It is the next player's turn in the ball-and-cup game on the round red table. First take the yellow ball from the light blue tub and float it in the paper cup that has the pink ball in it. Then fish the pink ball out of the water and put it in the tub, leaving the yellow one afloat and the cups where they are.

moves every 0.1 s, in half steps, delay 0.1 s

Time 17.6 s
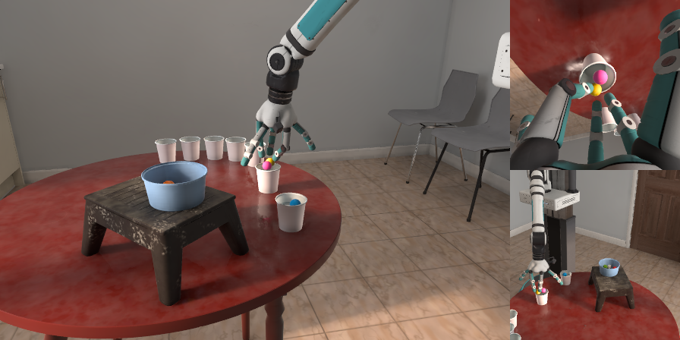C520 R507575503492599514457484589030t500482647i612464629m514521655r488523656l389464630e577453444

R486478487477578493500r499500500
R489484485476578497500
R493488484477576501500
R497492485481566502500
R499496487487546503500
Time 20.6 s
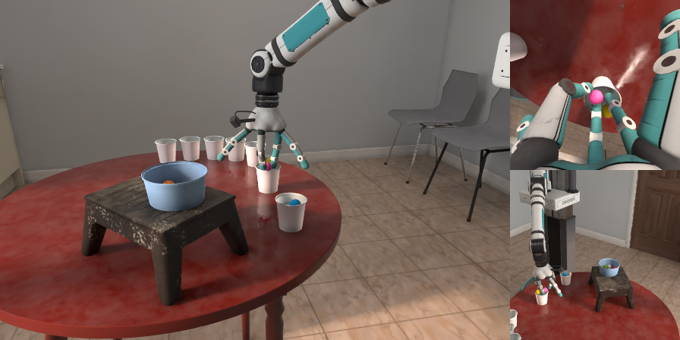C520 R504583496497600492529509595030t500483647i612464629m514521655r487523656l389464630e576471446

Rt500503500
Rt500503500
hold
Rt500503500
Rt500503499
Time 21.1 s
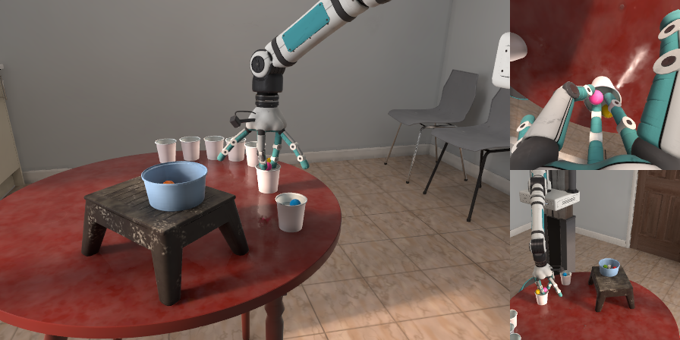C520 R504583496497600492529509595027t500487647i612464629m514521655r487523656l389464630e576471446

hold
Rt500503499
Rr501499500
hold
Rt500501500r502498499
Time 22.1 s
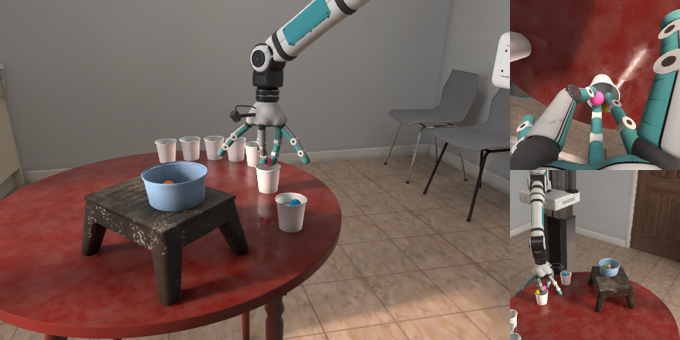C520 R504576497497600492529509595026t500490647i612464629m514521655r487524656l389464630e576465446

R501418494502502500500
R498402489502502500500
R495398485502504498500
R492412480502504498500
R492436478
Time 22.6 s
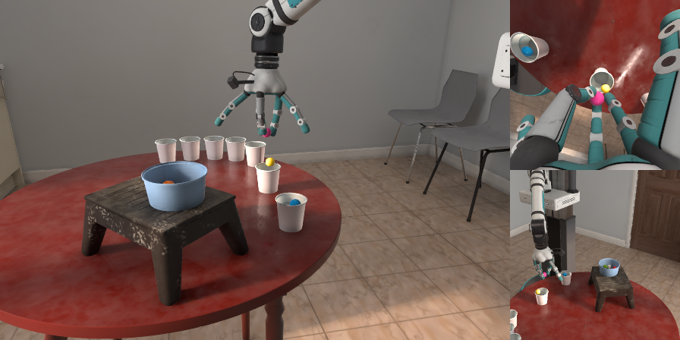C520 R502554494497600494531507595026t500490647i612464629m514521655r487524656l389464630e578446441

R497466487500502498500
hold
R502498498500500500500
hold
R501492494
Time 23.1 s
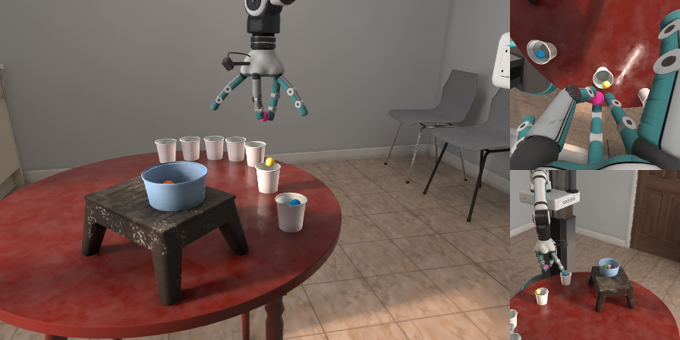C520 R501548492498600494532506595026t500490647i612464629m514521655r487524656l389464630e578444440

R494476482500502500500
R483458464502504500500
R467458436504504499500
R456472411504506499500
R448488397505508497500
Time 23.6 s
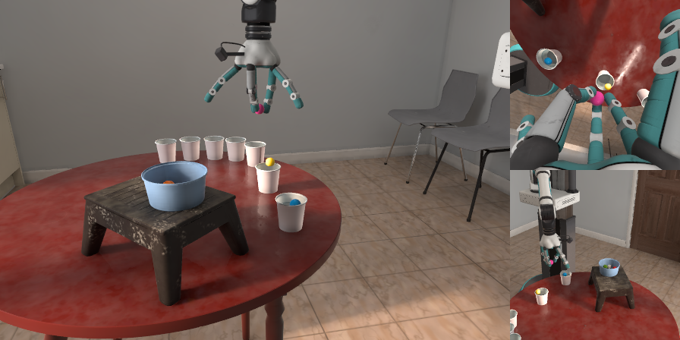C520 R494541479498600497535504594026t500490647i612464629m514521655r487524656l389464630e576438432

R445494394505508497500
R443498392504506499500
R445498392504506499500
R446498390504508499500
R444500390504508499500
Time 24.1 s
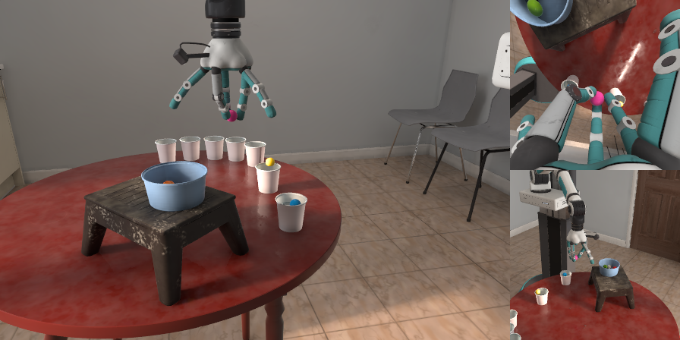C520 R478540450500600501542499591026t500490647i612464629m514521655r487524656l389464630e568440418

R443500392504506499500
R445500394502504498500
R453508402502504500500
R460518418502504500500
R475522446
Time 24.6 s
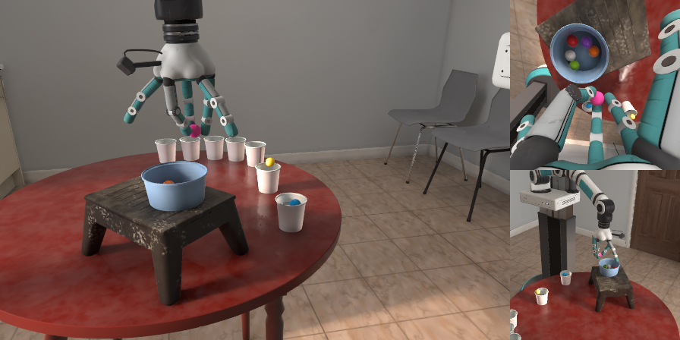C520 R465542425502600504546495589026t500490647i612464629m514521655r487524656l389464630e560453405

R489524473
R498516491
R503506497
hold
hold
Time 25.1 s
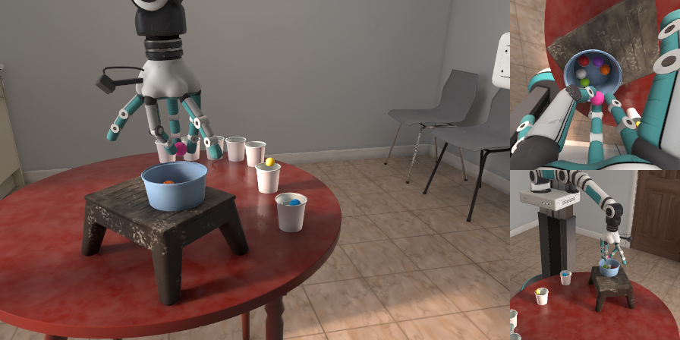C520 R462547420502600504546495589026t500490647i612464629m514521655r487524656l389464630e559457403

hold
hold
hold
R504498501
hold
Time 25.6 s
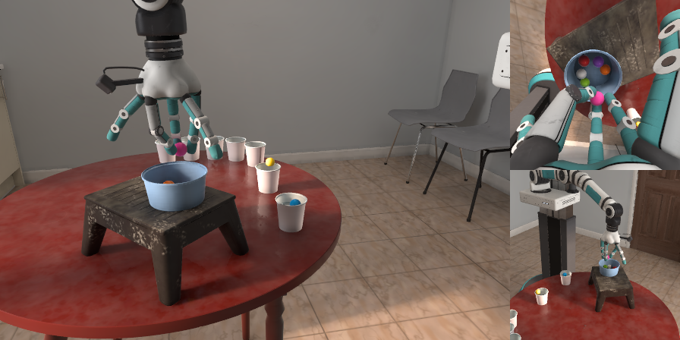C520 R462547420502600504546495589026t500490647i612464629m514521655r487524656l389464630e559458403

hold
hold
R504514501502502498500
R504530501
R504546501
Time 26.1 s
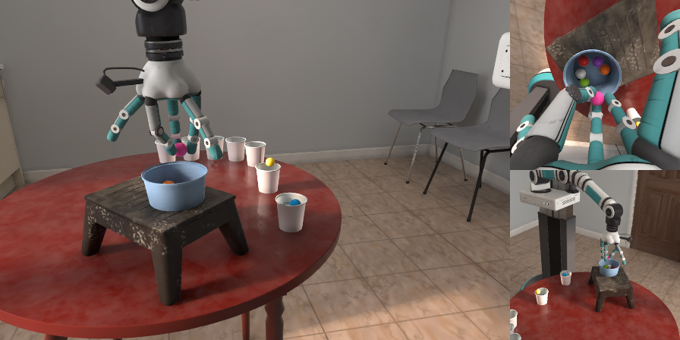C520 R462549420503600505547494588026t500490647i612464629m514521655r487524656l389464630e559461403

R502550500
R504554499
R504548499
R504536499
R504524499
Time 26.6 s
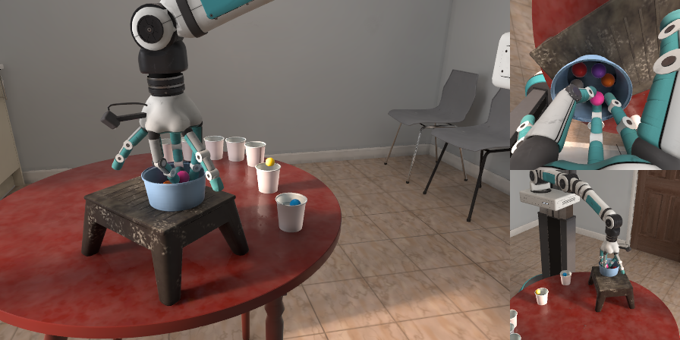C520 R462564420503600505547494588026t500490647i612464629m514521655r487524656l389464630e558472403

R504510499
hold
hold
hold
hold
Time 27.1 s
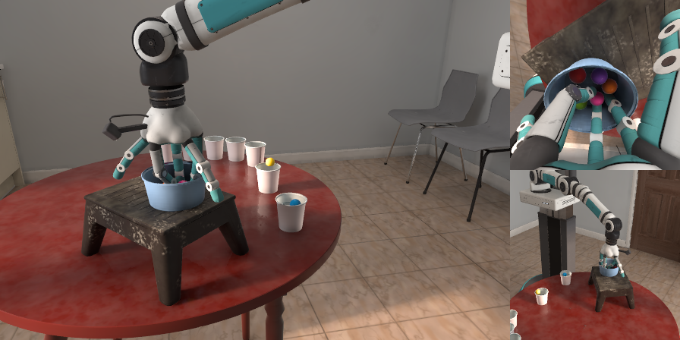C520 R462565420503600505547494588026t500490647i612464629m514521655r487524656l389464630e558473403

Rt500498500r500499500
Rr500499500
Rt500498500r501500500
Rt500498500r501500500
Rt500498500
